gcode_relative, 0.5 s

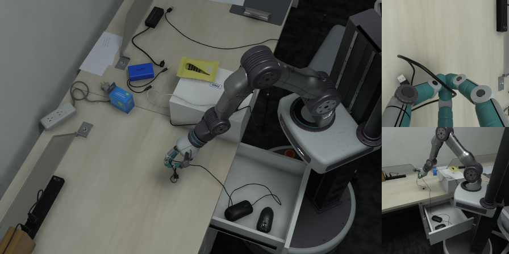R 538 -53 873, 68 -8 -73, 23 -92 31, 0, tips 0 -5 123, 4 2 123, -4 2 124. Camera 763 677 2280, -21 -49 -84, -91 41 -2

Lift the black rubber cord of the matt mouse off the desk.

G91 G1 X-9.7 Y1.7 Z14.0 A-0.5 B-0.4 C0.6 S9.3
